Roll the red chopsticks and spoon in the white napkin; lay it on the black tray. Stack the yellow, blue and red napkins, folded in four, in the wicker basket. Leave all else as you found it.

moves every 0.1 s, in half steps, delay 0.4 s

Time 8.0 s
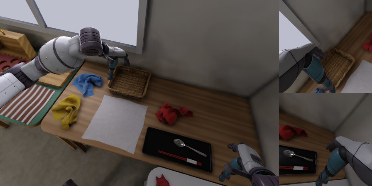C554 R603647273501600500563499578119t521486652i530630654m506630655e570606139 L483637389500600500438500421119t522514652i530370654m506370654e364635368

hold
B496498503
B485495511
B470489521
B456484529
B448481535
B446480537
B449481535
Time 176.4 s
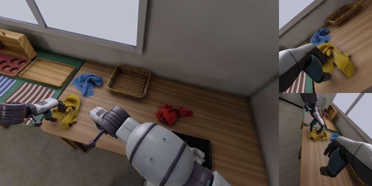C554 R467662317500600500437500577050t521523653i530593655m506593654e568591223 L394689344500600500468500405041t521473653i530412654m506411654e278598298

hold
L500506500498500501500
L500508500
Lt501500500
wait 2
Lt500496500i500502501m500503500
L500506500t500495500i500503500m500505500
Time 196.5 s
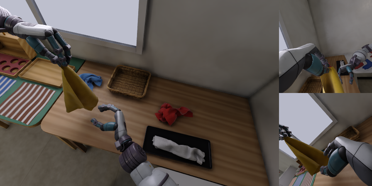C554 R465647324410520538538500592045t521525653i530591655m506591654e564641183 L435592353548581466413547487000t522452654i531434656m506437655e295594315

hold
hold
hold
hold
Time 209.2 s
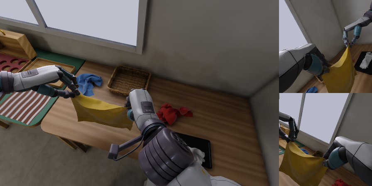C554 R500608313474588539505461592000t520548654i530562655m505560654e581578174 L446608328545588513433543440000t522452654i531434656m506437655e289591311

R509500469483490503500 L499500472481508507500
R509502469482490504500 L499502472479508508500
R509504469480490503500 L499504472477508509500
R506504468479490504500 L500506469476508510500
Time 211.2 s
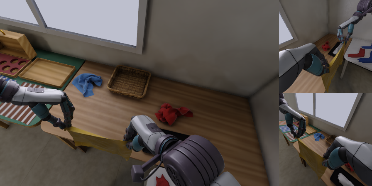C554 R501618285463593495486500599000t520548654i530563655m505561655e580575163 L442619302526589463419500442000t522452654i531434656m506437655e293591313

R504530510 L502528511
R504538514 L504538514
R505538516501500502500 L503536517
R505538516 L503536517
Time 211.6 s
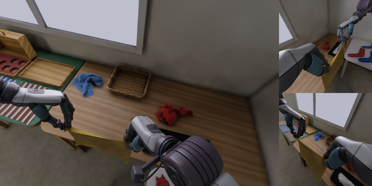C554 R501619285463593495486500599000t520548654i530563655m505561655e580575162 L442619302526589464419500442000t522452654i531434656m506437655e292591313

R505538516 L503536517
R505538516e501504516 L503536517e500506500
R505538520 L504538518e503508501
R506538522 L506538522e501508502
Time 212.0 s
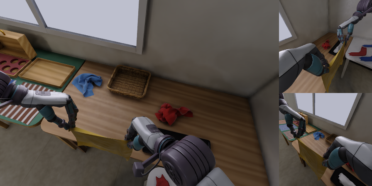C554 R502627288462592495486500599000t520548654i530563655m505561655e581578164 L442627305526589463419500442000t522452654i531434656m506437655e292593313

R506538522 L507538524e504512502
R507542524498500501500 L506540525502500499500
R508540525 L507540526
R509540530496500500500 L508542528
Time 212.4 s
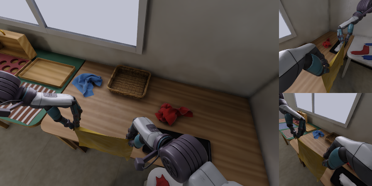C554 R503635292462592495486500599000t520548654i530563655m505561655e581579168 L443634309526589463419500442000t522452654i531434656m506437655e293596313

R508542533496500500500 L509542530
R509544534496500500500 L509542534503498501500
R510544536496500500500 L510542536
R511542538497500502500 L510542536
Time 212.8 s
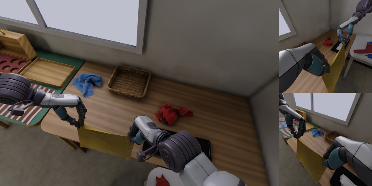C554 R504643297462592494486501599000t520548654i530563655m505561655e581582173 L445643314526589464419500442000t522452654i531434656m506437655e294599313

R510540539497500502500e495512541 L509542537502500499500
R510540539496500500500e495510541 L510540539
R511536540496500500500e493512542 L511536540
R511536540496500500500e491516543 L511534540502498499500
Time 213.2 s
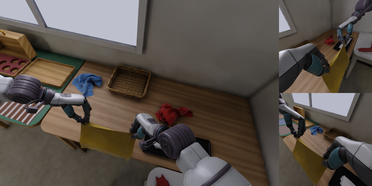C554 R506652305461591490485505599000t520548654i530563655m505561655e580586181 L447652321526590465419501441000t522452654i531434656m506437655e296603314

R512532542e490516541 L512532539
R512532539498502501500e491514539 L511532538
R512528539498502501500 L511528538
R511526538 L510526539e518506510
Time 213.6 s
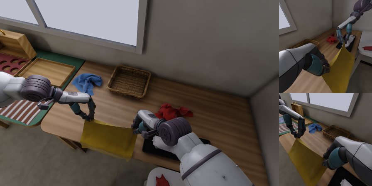C554 R508660313460590487485508599000t520548654i530563655m505561655e579589190 L449660330527590465419501441000t522452654i531434656m506437655e300606316

R510522539 L511522540
R510522539 L512522539
R509522537 L510522536
R511520538 L510520536
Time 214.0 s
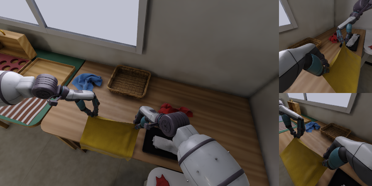C554 R511667321459590485486510598000t520548654i530563655m505561655e577592199 L452667338527590466419502441000t522452654i531434656m506437655e303609318

R510518536 L510518536
R510516536 L510516536
R509514534 L510514536
R509514534e487508532 L510514536
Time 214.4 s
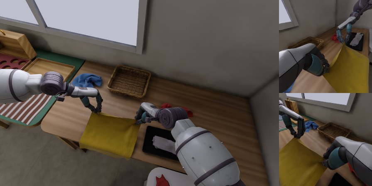C554 R513672329459590485486510598000t520548654i530563655m505561655e574596206 L454671346527590466419502441000t522452654i531434656m506437655e307611320

R508514533e487506529 L508512533
R506508522e493502519 L505506520
L502502508
hold
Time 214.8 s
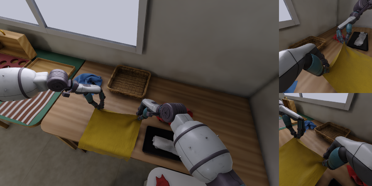C554 R515675337459590485486510598000t520548654i530563655m505561655e572599212 L456675354527590466419502441000t522452654i531434656m506437655e312613321

hold
hold
hold
hold
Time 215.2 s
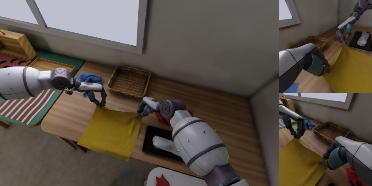C554 R516676341459590485486510599000t520548654i530563655m505561655e570600216 L457676357527590466420502441000t522452654i531434656m506437655e314615322

hold
hold
hold
R502500508503500498500 L501500506503502501500
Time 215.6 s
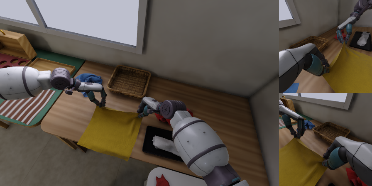C554 R516676340459590485486509599000t520548654i530563655m505561655e570600216 L457676357527590466420502441000t522452654i531434656m506437655e314615322

R503502517505500497500 L503502512507502500500
R504502521507500496500 L505502516509500499500
R505502523509500495500 L505502516509500499500
R506502525510500494500 L504502518510502501500e505494504
R507502526510500494500 L505502520510502501500
R508502528510500494500 L505502520512502500500
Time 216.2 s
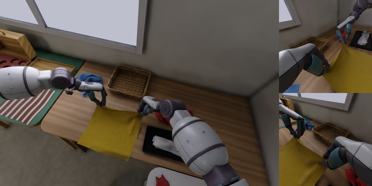C554 R516677343460591488486507599000t520548654i530563655m505561655e570600217 L457676359527591469419504441000t522452654i531434656m506437655e315615323

R507504526510500494500 L504504518512502500500
R504502526510500494500 L504502518509500499500
R506500525510500494500 L506502517509500499500
R506500522509500495500 L505502516509502499500
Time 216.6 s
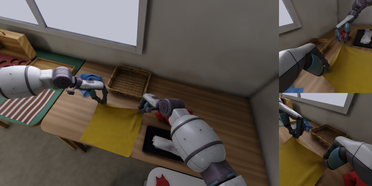C554 R518677348464593494486501599000t520548654i530563655m505561655e569601219 L458677363527593475418508443000t522452654i531434656m506437655e316614323

R504502518507502496500e496496509 L504502514507502500500
R502502511505502497500e499494506 L501502509506500501500
Re501496502
hold
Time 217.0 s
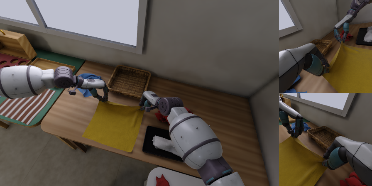C554 R519677354468595500486495599000t520548654i530563655m505561655e567602221 L459677367527595482418512444000t522452654i531434656m506437655e317615324

R500500500
hold
R500500500
L500500500
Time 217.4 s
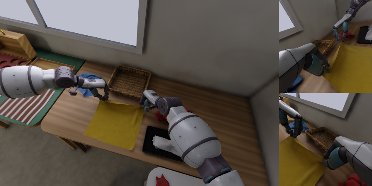C554 R520678356470595503487493599000t520548654i530563655m505561655e567601222 L460678369526595485418514445000t522452654i531434656m506437655e318615324

L500498500
hold
hold
hold
R498490492 L498492492
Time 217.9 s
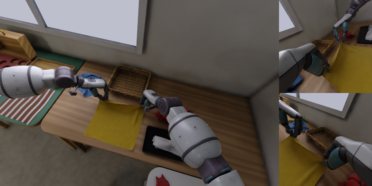C554 R520678356470595503487492599000t520548654i530563655m505561655e567601222 L460678369526595485418514445000t522452654i531434656m506437655e318615324

R494480483 L495484484499500498500
R495474477 L495480480
R494476475 L494482478
R495478477 L494482478
R493480476 L494484478
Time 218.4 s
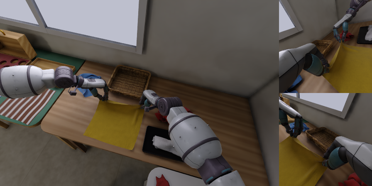C554 R520677355470595503487492599000t520548654i530563655m505561655e567601221 L459677368526595485418514445000t522452654i531434656m506437655e317615324

R490482473498498501500e511484479 L494486478e486486497
R493484469501498502500e511484477 L493488476
R492486467504502500500e513486468 L492488472502500499500
R492488465508504498500e515490460 L490494469504500500500
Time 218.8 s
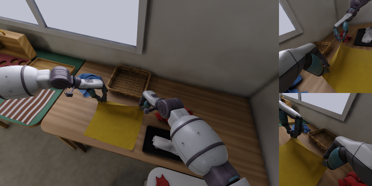C554 R518672350470595504487492599000t520548654i530563655m505561655e570598217 L458673363527595485418514445000t522452654i531434656m506437655e314614323

R490490461512506497500e517490455 L491494466508500502500
R488490458514508496500 L491494466510500501500
R486492455514508496500 L490494464510500501500
R486492455514506496500 L489494462510498501500
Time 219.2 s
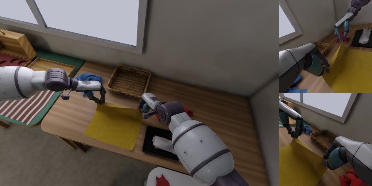C554 R516668344470595506487490599000t520548654i530563655m505561655e573595211 L457670358527595485418515445000t522452654i531434656m506437655e311611322

R488496453514506496500 L490496461510498501500
R489496455514508496500 L491498463510500501500
R486502455514508496500 L490502464510500501500
R485506457514506496500 L490504464510500501500
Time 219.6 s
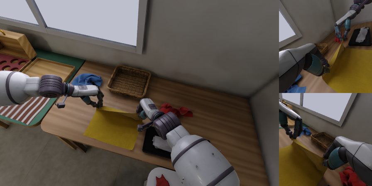C554 R514666335474595517492481598000t520548654i530563655m505561655e576594201 L454669351527596492418518446000t522452654i531434656m506437655e307611319

R488514458512506497500 L490510464510500501500
R488518458512506497500 L492510467508500502500
R487522459512506497500e496540451 L492516467507500500500
R488524461512506497500 L493518469507500500500
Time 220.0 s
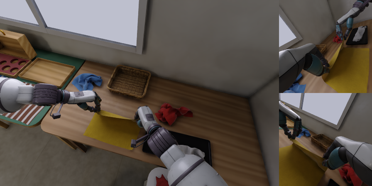C554 R512666326478594528497471596000t520548654i530563655m505560655e578601188 L452669343526597500418522447000t522452654i531434656m506437655e303613317

R489526462512506497500 L492522468507498500500
R490526464512506497500 L492520472508498502500
R490526464511504498500 L492520472508500502500e495510491
R490524469510504496500 L493520474507500500500e495510491
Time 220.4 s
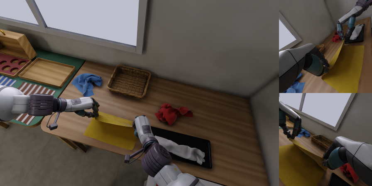C554 R509669318482591537500462593000t520548654i530562655m505560654e577610177 L451672336526596506418525448000t522452654i531434656m506437655e301615314

R491524470 L494518475504500500500e494512490
R491524470503502498500 L494520478e492512491
R493520474 L493518481e495508491
R492522475 L494520478e495510491
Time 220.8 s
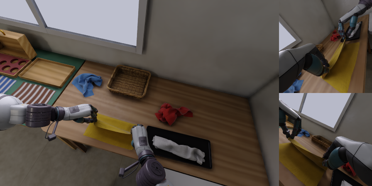C554 R507674310485588545502455589000t520548654i530562655m505560654e575618168 L449676331525596512418527449000t522452654i531434656m506437655e299619312

R493520476 L496516482e496510493
R493522476 L496518482e496510493
R494522478 L494520483e496510493
R495518480 L495518484e496508493
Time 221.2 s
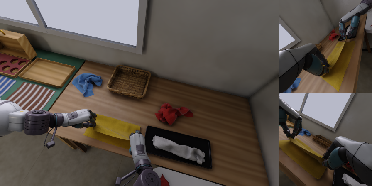C554 R505679305487587547503453588000t520548654i530562655m505560654e573623162 L448680326525596513418528449000t522452654i531434656m506437655e298621310

R496514486 L498512492e498506497
Le499502498
hold
hold
